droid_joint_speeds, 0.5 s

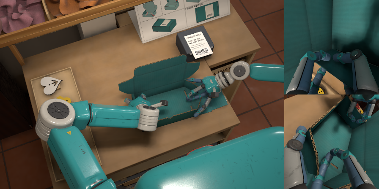R joints 46 55 -66 102 119 -34 24, 416 -101 34, 3 85 -52, 100 -4 -1, 126, tips 0 -72 123, 5 0 123, 0 76 122, -4 0 123. L joints 85 36 -102 118 -144 77 -20, 458 102 44, 63 0 -77, -55 -70 -45, 14, tips 0 13 116, 12 0 118, 0 -14 118, -15 0 118. Torso joints 473. Base. Camera -56 225 1168, 43 -13 -89, -33 -94 -2

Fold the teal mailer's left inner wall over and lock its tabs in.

[-0.05, 0.04, 0.08, -0.04, 0.09, -0.13, -0.14, 0.05, 0.000, 0.000, 0.000, 0.000, 0.000, 0.000, 0.000, 0.000, 0.000, 0.000, 0.000, 0.000, -0.01, -0.11, 0.02, -0.06, -0.01, 0.07, 0.05, 1.00, 0.000, 0.000, 0.000, 0.000, 0.000, 0.000, 0.000, 0.000, 0.000, 0.000, 0.000, 0.000, 0.000, 0.000, 0.000, 0.000]
